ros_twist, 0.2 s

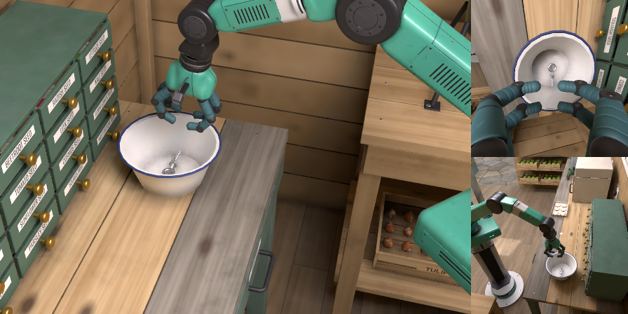R 603 393 167, 16 10 -98, 71 68 19, 23, tips 18 -19 131, 18 19 130, -18 20 130, -18 -20 131. Camera -362 877 1006, 64 -40 -66, -52 -86 3

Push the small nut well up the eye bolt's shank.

finished: true
